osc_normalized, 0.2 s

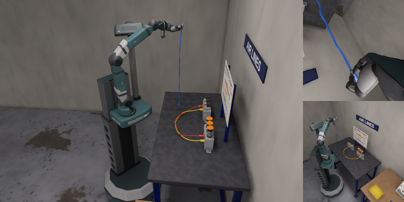R 191 479 723, 70 71 9, -61 66 -44, 3, tips 19 33 106, 19 58 107, 6 45 63. Base. Camera 1401 -788 1190, -67 52 -53, 63 77 -5

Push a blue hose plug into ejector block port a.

[0.000, 0.000, 0.000, 0.000, 0.000, 0.000, 1.00, 0.000, 0.000, 0.000, 0.000, 0.000, 0.000, 0.000, 0.000, 0.000, 0.000, 0.000, 0.000]
